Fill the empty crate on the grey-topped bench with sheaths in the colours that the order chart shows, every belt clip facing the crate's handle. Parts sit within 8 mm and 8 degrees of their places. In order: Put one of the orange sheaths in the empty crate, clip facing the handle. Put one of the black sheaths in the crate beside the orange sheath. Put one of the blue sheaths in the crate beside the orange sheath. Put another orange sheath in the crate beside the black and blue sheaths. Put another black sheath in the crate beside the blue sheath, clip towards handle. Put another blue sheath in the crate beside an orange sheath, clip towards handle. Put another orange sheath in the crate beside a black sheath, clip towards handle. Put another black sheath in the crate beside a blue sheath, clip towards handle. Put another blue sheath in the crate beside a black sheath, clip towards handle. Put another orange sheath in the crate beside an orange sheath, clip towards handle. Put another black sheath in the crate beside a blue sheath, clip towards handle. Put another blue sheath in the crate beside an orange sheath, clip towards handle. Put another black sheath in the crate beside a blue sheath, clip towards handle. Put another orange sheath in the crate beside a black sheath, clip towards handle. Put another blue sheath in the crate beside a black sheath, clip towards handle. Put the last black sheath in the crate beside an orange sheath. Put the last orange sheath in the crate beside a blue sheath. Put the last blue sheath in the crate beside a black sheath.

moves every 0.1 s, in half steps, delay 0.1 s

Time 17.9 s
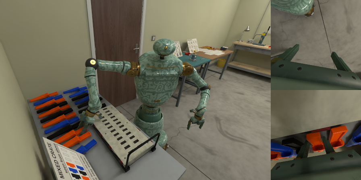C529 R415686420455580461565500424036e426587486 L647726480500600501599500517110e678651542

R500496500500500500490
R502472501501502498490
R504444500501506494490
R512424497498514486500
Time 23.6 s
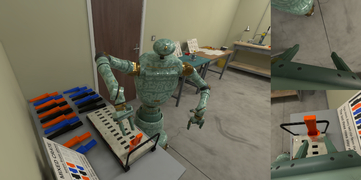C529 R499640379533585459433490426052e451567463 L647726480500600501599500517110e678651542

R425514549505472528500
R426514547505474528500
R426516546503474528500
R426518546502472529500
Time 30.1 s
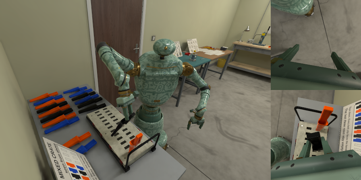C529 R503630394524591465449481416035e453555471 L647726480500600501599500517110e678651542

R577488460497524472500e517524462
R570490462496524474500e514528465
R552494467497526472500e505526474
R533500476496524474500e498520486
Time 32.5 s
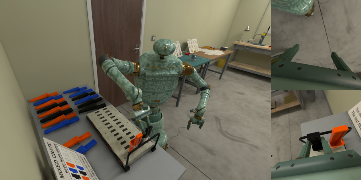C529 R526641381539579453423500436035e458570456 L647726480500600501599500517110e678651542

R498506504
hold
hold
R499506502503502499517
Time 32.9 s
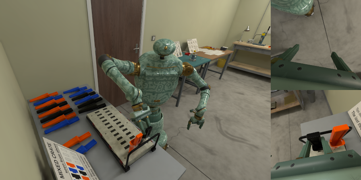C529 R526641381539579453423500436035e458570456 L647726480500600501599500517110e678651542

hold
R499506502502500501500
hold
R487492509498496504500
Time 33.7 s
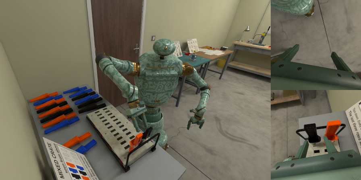C529 R517639385536583456430492429052e453569459 L647725480500600501599500517110e678651542

R446508513501474527500
R444510512499474526500
R445512510499472526500
R445514510501474527500
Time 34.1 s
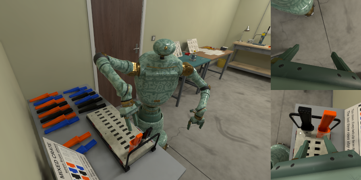C529 R505641388527589463449480416052e449569463 L647726480500600501599500517110e678651542

R446516508501474527500
R446516508499474526500
R446518508499474526500
R447518506501474527500e494504504
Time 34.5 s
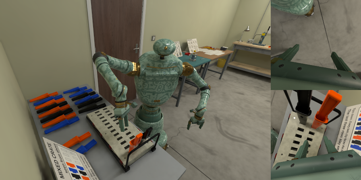C529 R493645390516593467472472408052e447569465 L647726480500600501599500517110e678651542

R447518505501474527500
R447520505499474526500
R447520506499474526500
R447520506501474527500
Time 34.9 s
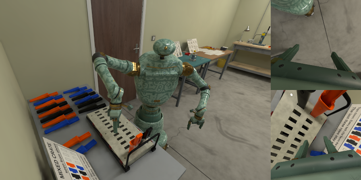C529 R481649391504595469498469405052e446569466 L647726480500600501599500517110e678651542

R447520505501474527500
R448520503499474526500
R450522504499474526500
R450522504499474526500
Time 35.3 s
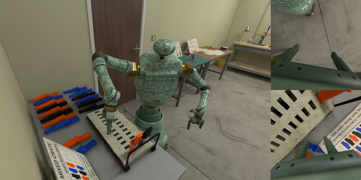C529 R469654391491594468523471407052e445569467 L647726480500600501599500517110e678651542

R449522501499474526500
R451522502499474526500
R451524502501474527500
R451524502499474526500
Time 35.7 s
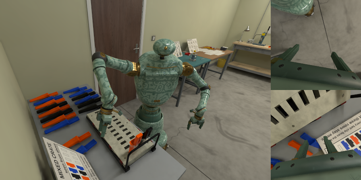C529 R458660392480591465547478415052e445569467 L647726480500600501599500517110e678651542

R451526502499474526500
R453528503500474524500
R455528502500474524500
R458530501499476526500e497518492
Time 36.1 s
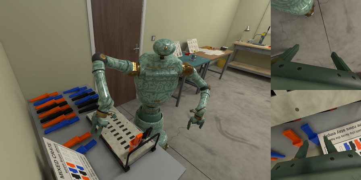C529 R447666392470586459567489427052e445570466 L647726480500600501599500517110e678651542

R462536500499476526500
R476532500499482517500
R491514500499492506500
hold
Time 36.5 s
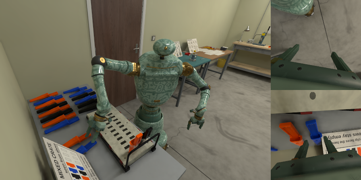C529 R441673391464581454579500438052e445575464 L647726480500600501599500517110e678651542

hold
R496530500499504502500
R492560499498504504500
R494558499
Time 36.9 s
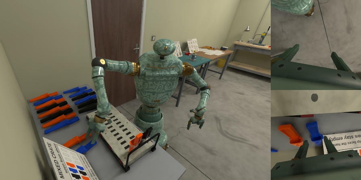C529 R440677391462581454578501437052e445577462 L647726480500600501599500517110e678651542

R497540501498502499492
R501522503
R501508503500500500500
R500502500
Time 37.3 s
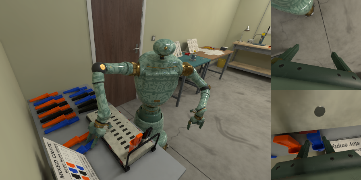C529 R439685391462580454577500436044e446584459 L647726480500600501599500517110e678651542

hold
hold
R502500501500500500460
R499498502500500500460
R499498502500500500464
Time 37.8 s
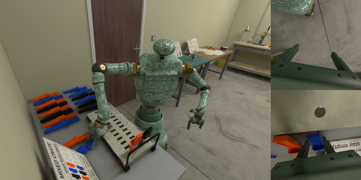C529 R439686391462580454577501436036e446584458 L647726480500600501599500517110e678651542

hold
R499494502
R497472507499502497500
R494446513499506493500
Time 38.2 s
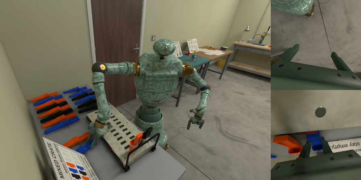C529 R439685391462580454577501436035e446584459 L647726480500600501599500517110e678651542

R499428513500516485500
R507424508501524478500
R515428505500526476500
R522434505501528474500
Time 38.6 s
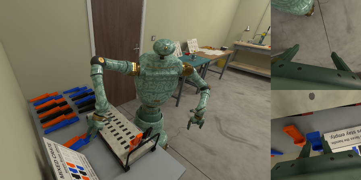C529 R440671394466584458570492429035e443574466 L647726480500600501599500517110e678651542

R529442504502528472500
R534448502499528473500
R539454500499528473500
R543460498499526473500
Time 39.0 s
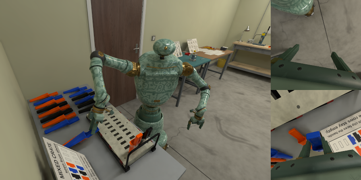C529 R446658394476590464550480416035e441568472 L647726480500600501599500517110e678651542

R543462498501526474500
R543462498501528474500
R546462495499526473500
R547464493499526473500
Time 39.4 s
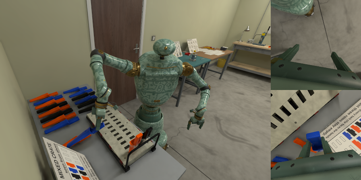C529 R455650394487594468526472408035e441567474 L647726480500600501599500517110e678651542

R547464493499526473500
R548464491499526473500
R551464488499526473500
R552466486501526474500
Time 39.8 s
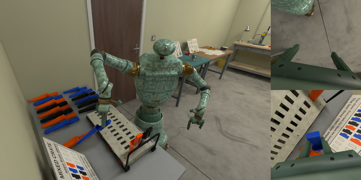C529 R466642392501595469501469405035e442566474 L647726480500600501599500517110e678651542

R550468486501526474500e503504493
R553470485499526473500
R554470483499528473500
R554470483499528473500
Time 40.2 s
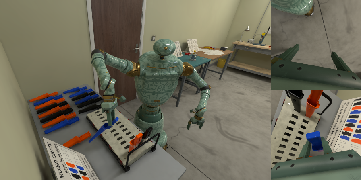C529 R478635389513594468475472407035e443566472 L647726480500600501599500517110e678651542

R555474481499526473500
R555476481499526473500
R553480480499526473500
R552482482497526472500
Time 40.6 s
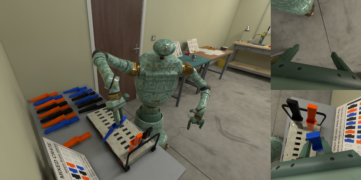C529 R490629385525590464451480415035e446565469 L647726480500600501599500517110e678651542

R550486483499526473500
R544490485499526473500
R537496486499526473500
R526500490498524475500
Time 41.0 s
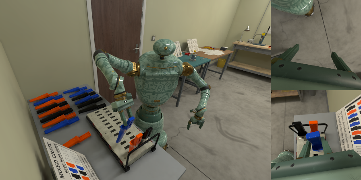C529 R501626380535584458431492428035e448566466 L647726480500600501599500517110e678651542

R512500497498516486500
R502498501
R499498502500500500500
R500500500
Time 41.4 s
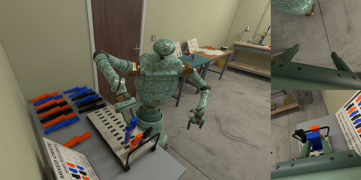C529 R505626379539579452423500437035e448566466 L647726480500600501599500517110e678651542

R501502498
R508516493500498500500
R513528486502498501505
R508530488502498501500
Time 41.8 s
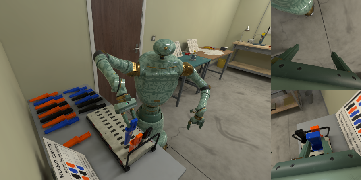C529 R506628378539579453423500436035e449567465 L647726480500600501599500517110e678651542

R502524496
R497522503
R497528507
R497532507
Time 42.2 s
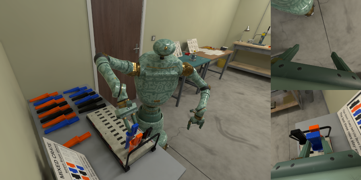C529 R506634377539580454424500435035e450569462 L647726480500600501599500517110e678651542

R496532505
R496526505
R498520505
hold
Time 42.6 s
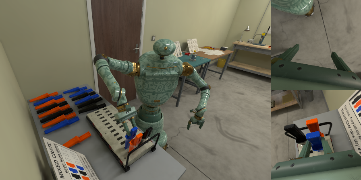C529 R506641378539580454424501435035e449571461 L647726480500600501599500517110e678651542

R499502502
hold
hold
R499502502500500500517
hold
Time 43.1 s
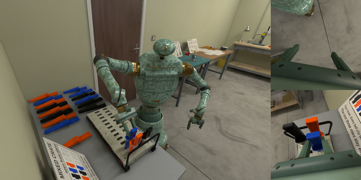C529 R506642378539579454424500435035e449572461 L647726480500600501599500517110e678651542

hold
hold
R496496505
R476488518501492507500
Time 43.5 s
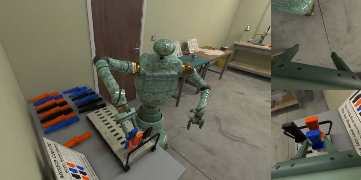C529 R505642378539579454424500435052e449572461 L647726480500600501599500517110e678651542

R455480530501484516500
R448484533501480522500
R447496531502476525500e478500523
R446506526503474528500
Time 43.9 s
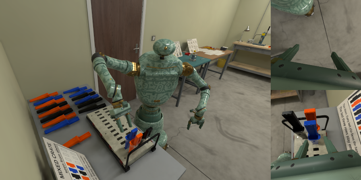C529 R496639384534584459433491427052e445570467 L647726480500600501599500517110e678651542

R445512525503474528500
R445514525503474528500
R445514523503474528500
R445516523503474528500
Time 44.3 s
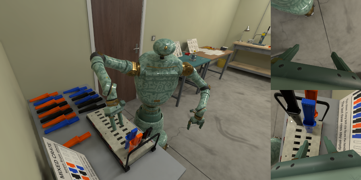C529 R484642389524591466452481415052e441570470 L647726480500600501599500517110e678651542

R445518523503474528500
R446518522503474528500
R444518521503476528500
R445518519502476529500
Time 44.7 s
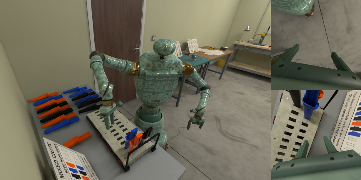C529 R472646394511595471475474407052e440569473 L647726480500600501599500517110e678651542

R447520520502474529500
R447520520503474528500
R445522519503474528500
R448522518503476528500
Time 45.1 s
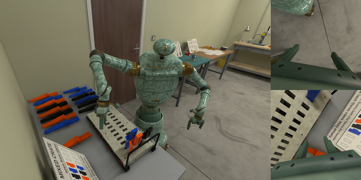C529 R460651398496596473500473404052e439568475 L647726480500600501599500517110e678651542

R449522516503476528500
R449522516501474527500
R449524516501474527500
R449526516503474528500e497504503
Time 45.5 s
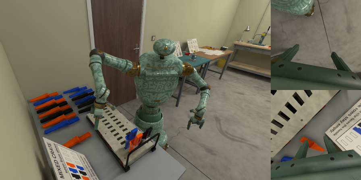C529 R448656402482594471524476406052e439567476 L647726480500600501599500517110e678651542

R450524514503476528500e497504503
R451526515501476527500
R451526515501474527500
R452528513501474527500
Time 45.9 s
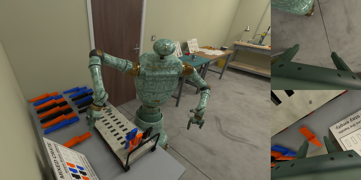C529 R437662405468589468546485413052e438568477 L647726480500600501599500517110e678651542

R455532512503476528500
R461536513502478525500
R467538509501478522500
R480524504500486513500
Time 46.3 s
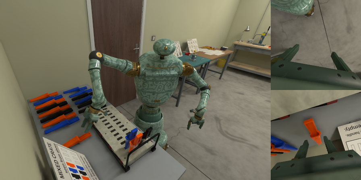C529 R427670407458582462564497423052e438570475 L647726480500600501599500517110e678651542

R495506502
hold
hold
R498536499499500502500
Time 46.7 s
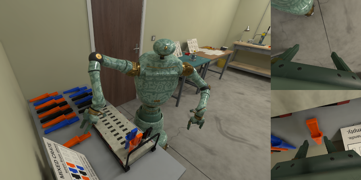C529 R426672408456581460567500426052e438572475 L647726480500600501599500517110e678651542

R498570499
R497566501
R499542502498500499492
R501520503
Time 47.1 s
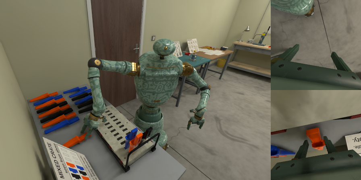C529 R425684407456580460567500426050e437580471 L647726480500600501599500517110e678651542

R502508501
hold
R499500502
R499498502500500500460
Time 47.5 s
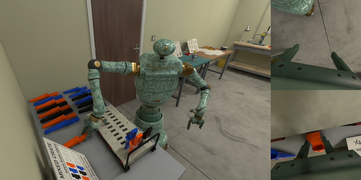C529 R425686407456580460567500426044e436583470 L647726480500600501599500517110e678651542

R499500502500500500460
R500500500500500500490
R500500500500500500490
R500494500500500500490
R502472501501502498500
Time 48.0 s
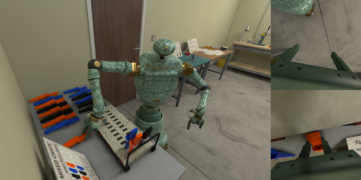C529 R425686407456580460567500426035e436583470 L647726480500600501599500517110e678651542

R504446502501506494500
R511428501500514487500
R518422499498520479500
R528426497498524475500
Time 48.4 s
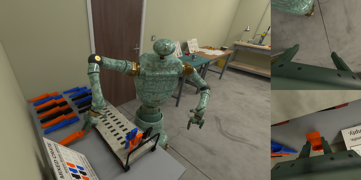C529 R427673407459583463561494421035e436575474 L647726480500600501599500517110e678651542

R539432496498524475500
R552438493498524475500
R560444490499526473500
R566454490499526473500
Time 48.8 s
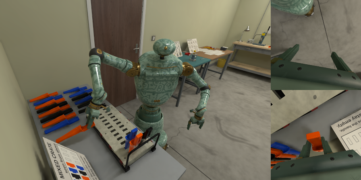C529 R437659406470590468543483412035e438566479 L647726480500600501599500517110e678651542

R569460489499524473500
R570462490499524473500
R571462488497526472500
R571462488497524472500
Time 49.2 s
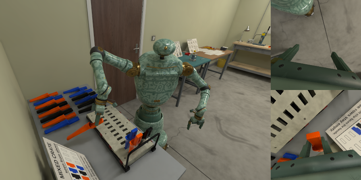C529 R452650404483594472521476405035e439564479 L647726480500600501599500517110e678651542

R570464490499524473500
R572464491499524473500
R573464489496524474500
R571464488496524474500
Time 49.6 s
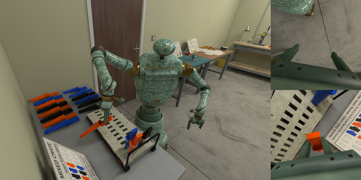C529 R468642402497596472498472404035e441562478 L647726480500600501599500517110e678651542

R571466488499524473500
R571468488499524473500
R571470488497526472500
R571470488497526472500
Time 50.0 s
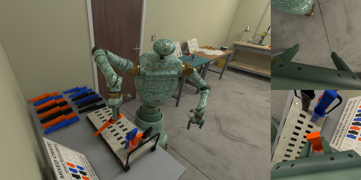C529 R484635399510595471474474407035e444561476 L647726480500600501599500517110e678651542

R569472488496524474500
R568474485496524474500
R568478485497524472500
R568480485497524472500
